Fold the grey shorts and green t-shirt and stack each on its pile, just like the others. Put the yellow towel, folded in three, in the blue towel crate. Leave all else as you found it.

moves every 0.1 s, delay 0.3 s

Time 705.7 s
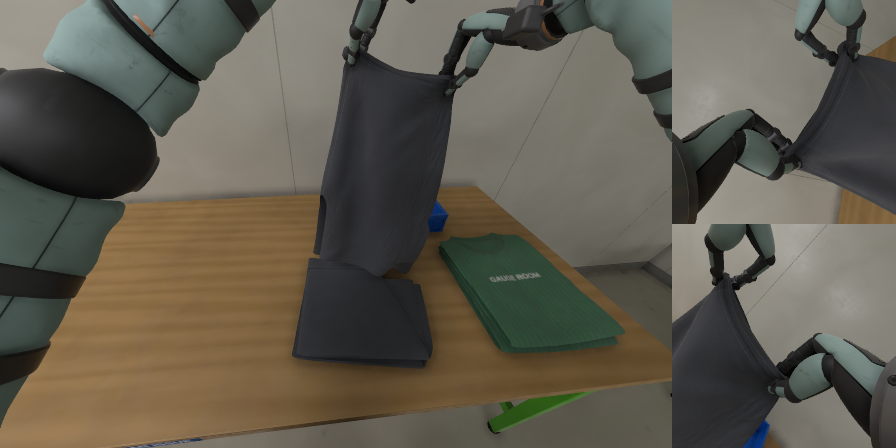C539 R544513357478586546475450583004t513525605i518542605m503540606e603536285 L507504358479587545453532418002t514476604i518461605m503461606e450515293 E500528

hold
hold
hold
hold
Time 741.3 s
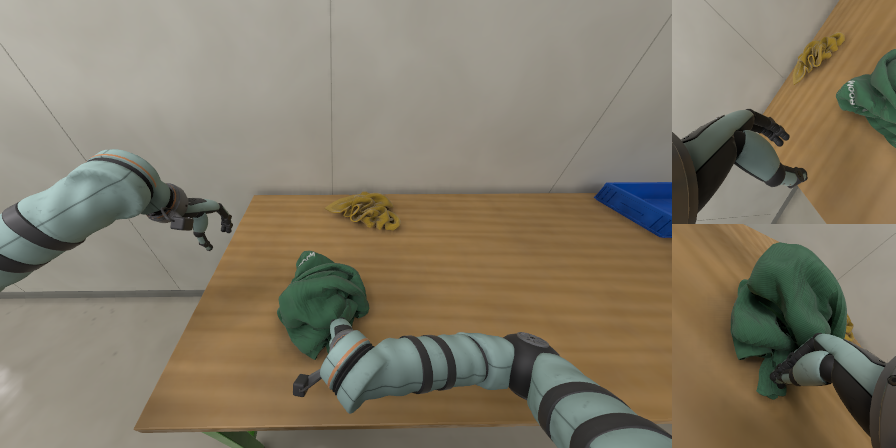C539 R501629303500600500493500600000t511540604i518537604m503537605e576600284 L436582340500600500474500403044t513489605i518432605m504432605e379561269 E500528

R505474504
R505472504500499500500
R505473503
R505477503500499500500
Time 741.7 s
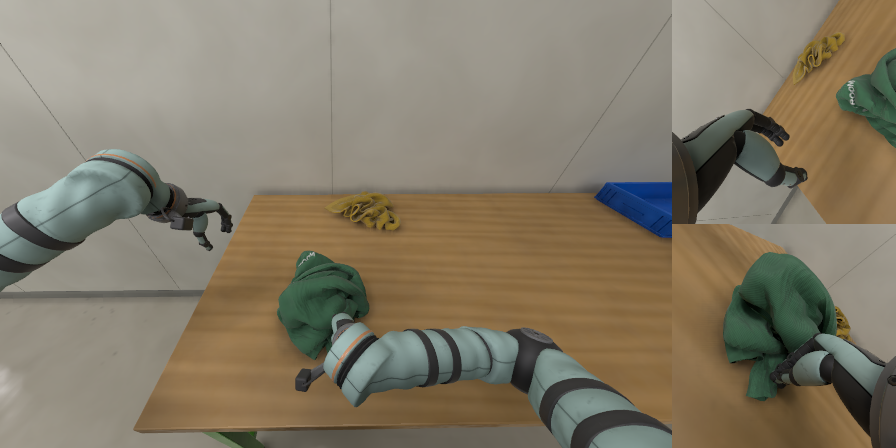C539 R502623303500600500492500600000t511540604i518537604m503537605e577598285 L436582340500600500474500403044t513489605i518432605m504432605e379561269 E500528

R504481503t502497500i500504501m500504500
R503489501500499500500
R501495499
Rt502505498i500496499m500500499
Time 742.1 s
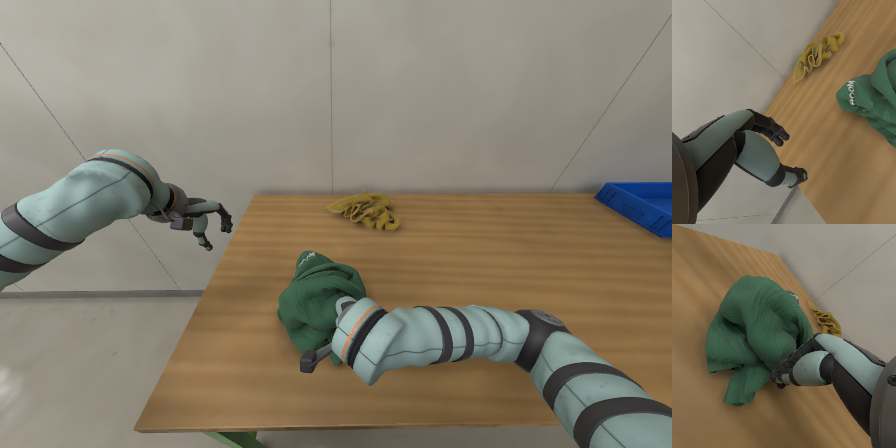C539 R504612305500600500490500600000t511540604i518537604m503537605e578590290 L436582340500600500474500403044t513489605i518432605m504432605e379561269 E500528

Rt501505498i500496499m500499500
R501499499t501500499i500499500m500501501
Rt500496500i500502500m500502501
Rt500497500
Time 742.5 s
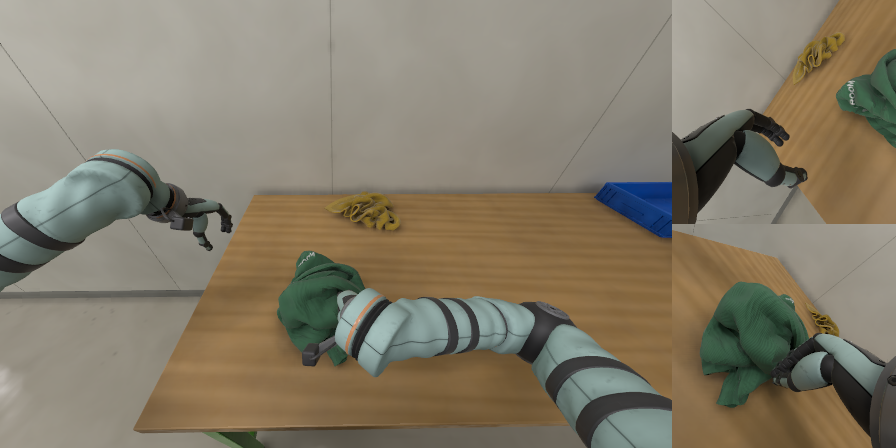C539 R505610306500600500489500599000t511539604i518542605m503540604e578588291 L436582340500600500474500403044t513489605i518432605m504432605e379561269 E500528

Rt500499500i500501501m499501501
Rt500501499i501501500
hold
Rt500501499m500501500
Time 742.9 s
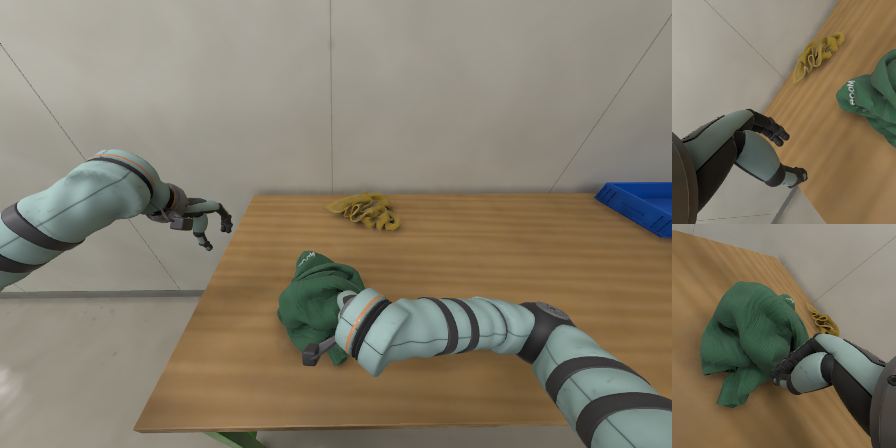C539 R505610306500600500489500599000t511537603i519540605m503541605e578588291 L436582340500600500474500403044t513489605i518432605m504432605e379561269 E500528

R500499498500501500500m500501500
R499502498500502500500t500492501i501506502m499507501
R497505498501503500500t500480502i501517502m500516501
R495508498501504500500t500475501i500523501m500521500
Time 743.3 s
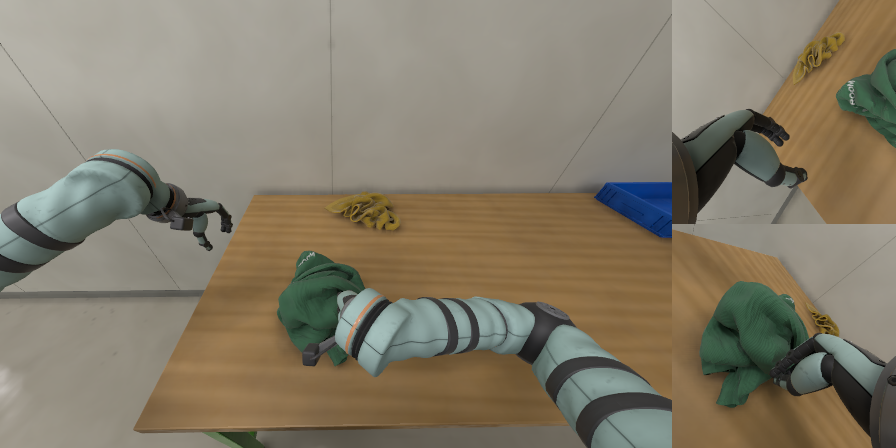C539 R505610306500600500489500599000t511538602i520541605m502542606e578588291 L436582340500600500474500403044t513489605i518432605m504432605e379561269 E500528

R495510497501505500500m501514500e494498503
R495510497501505500500t501490500i499511499m501510499e495493505
R496511498501505500500i498504499
R498512498501505500500
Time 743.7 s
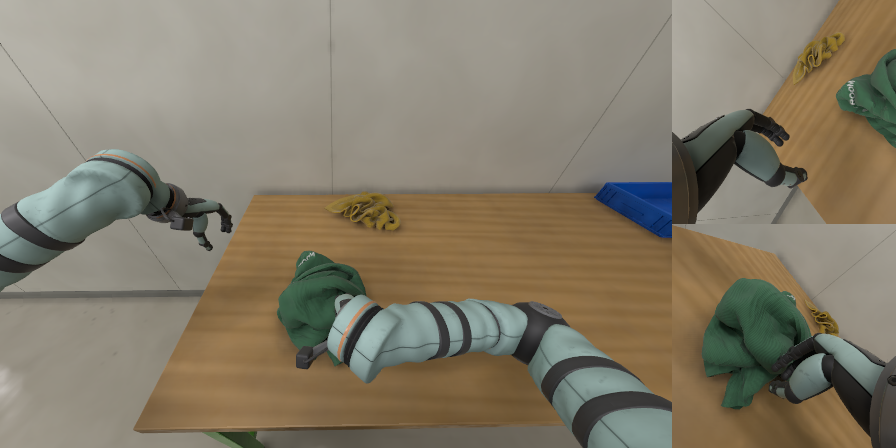C539 R503613306500600500494500600020t511523604i521555607m502556606e576589291 L436582340500600500474500403044t513489605i518432605m504432605e379561269 E500528

R499512498501504500500t501500500
R500512498
R501512499t501501501i499499500m501499500
R501512499
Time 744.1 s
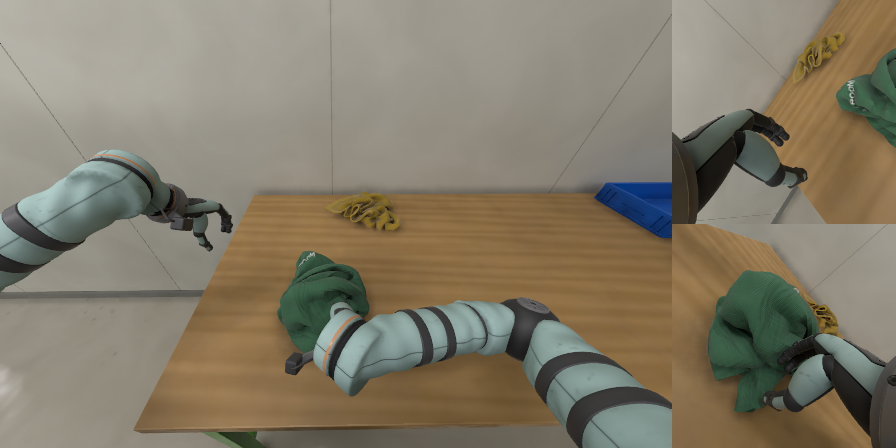C539 R501619305500600502502498600040t512513604i519565606m503565605e573588292 L436582340500600500474500403044t513489605i518432605m504432605e379561269 E500528

R501511499
R501508499t500501500
R501506499
Ri500500499
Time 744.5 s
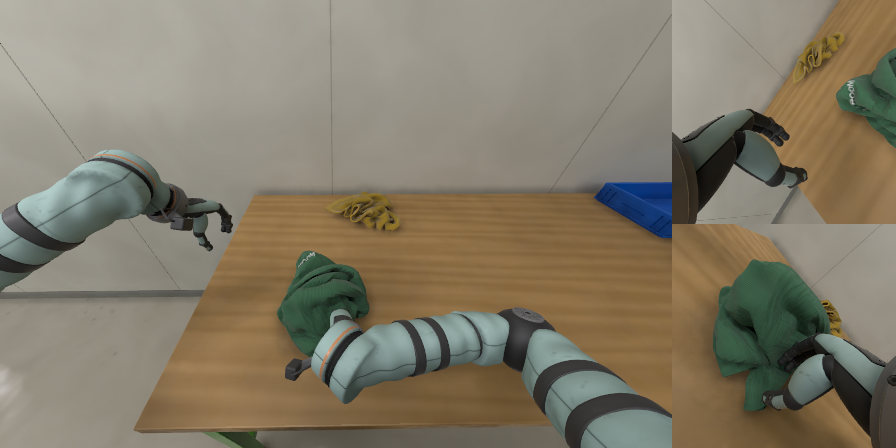C539 R501625305501600502503498600039t512513605i518565606m503565605e573592290 L436582340500600500474500403044t513489605i518432605m504432605e379561269 E500528

hold
hold
R501500499
hold
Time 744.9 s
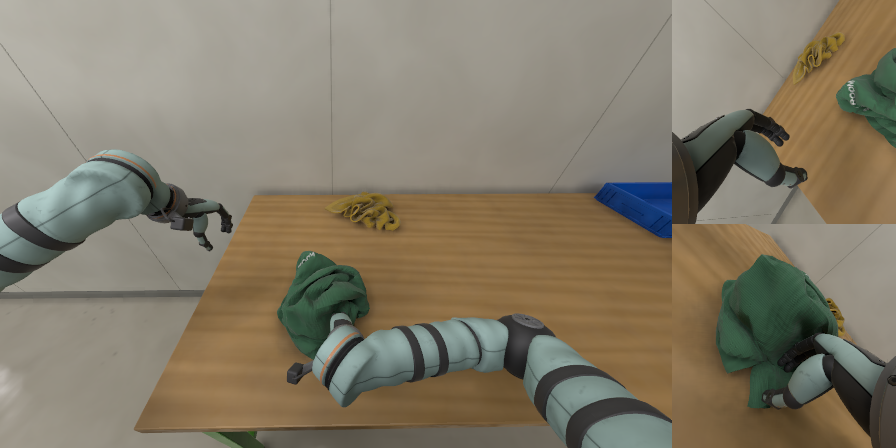C539 R501628305500600503503497600038t513514605i517564605m504564605e574594289 L436582340500600500474500403044t513489605i518432605m504432605e379561269 E500528

Ri501501501m500501500
hold
hold
Ri500501500
hold
Rm499500500
hold
Ri500502501
R501500499
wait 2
Rm501500500
Rt500503500i500497500m501497500
Rt500505500i500494500m500495500
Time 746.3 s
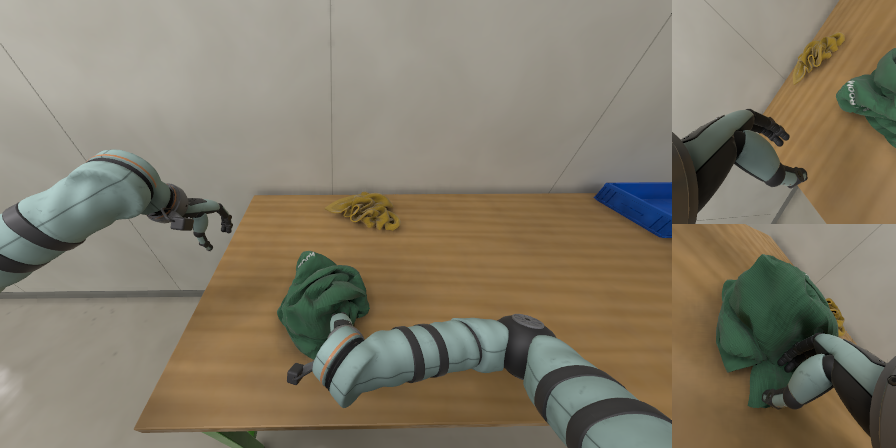C539 R501628305500600503503497600038t513514605i518564606m503565605e574594289 L436582340500600500474500403044t513489605i518432605m504432605e379561269 E500528

Rt500506500i500494500m500495500
Rt500505500i500494500m500495500
Rt500505500i500494500m500495500
Rt500505500i500494500m500495500
Rt500505500i500494500m500495500
Rt500505500i500493500m500495500
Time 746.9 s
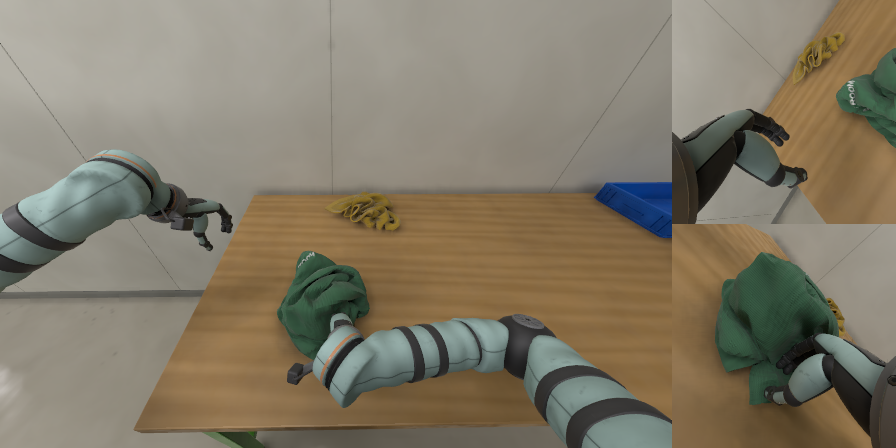C539 R501628305500600503503497600028t513519605i517559606m503560605e574594289 L436582340500600500474500403044t513489605i518432605m504432605e379561269 E500528

R500500499t500506500i500493500m500495500
Rt500506500i500493500m500494500
R501499498t500506499i500492499m500494499
Rt500507499i500492498m500494499
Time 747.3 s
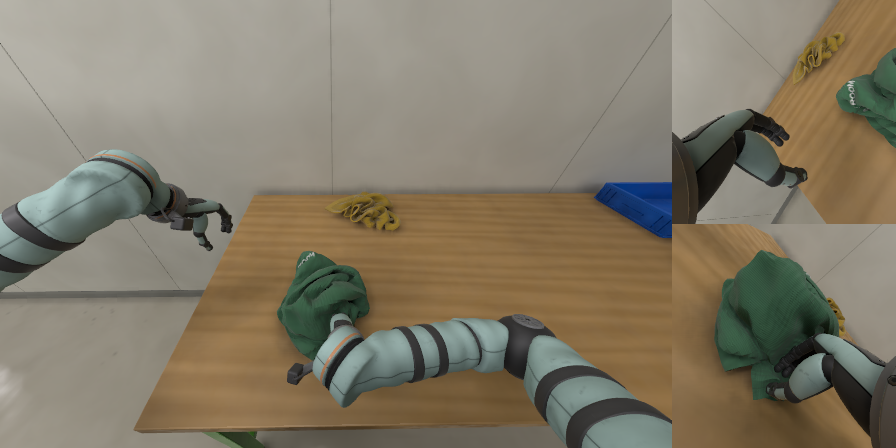C539 R501628305501600503503497600016t513524605i517551606m503554606e574594289 L436582340500600500474500403044t513489605i518432605m504432605e379561269 E500528

R501500498t500507500i500492498m500494500
R501500499t500506500m500495500
R501500499t500503499m500495500
Rt500502498m500494499
